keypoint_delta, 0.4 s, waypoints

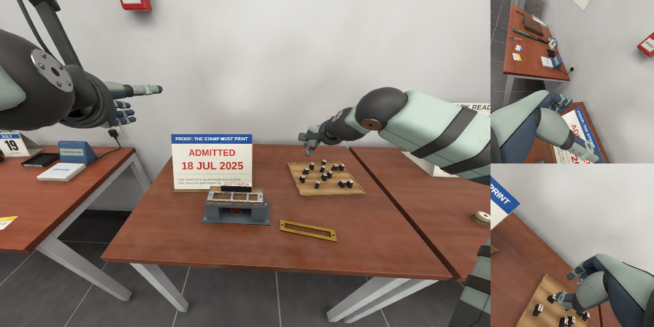R 205 295 459, -9 97 23, 11 -22 97, 16, tips 13 19 104, 13 58 105, 5 36 62, -8 34 55. L -200 95 321, 37 22 90, 87 -42 -26, 81, tips 13 10 103, 18 -89 104, 3 -89 105, -11 -90 102. Base. Camera 475, 0 61 79, 100 0 0

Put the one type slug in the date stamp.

R467566539592492463571507455t500502501i499500500m500500501r500500500 L500500500499500500500500500 B500500500
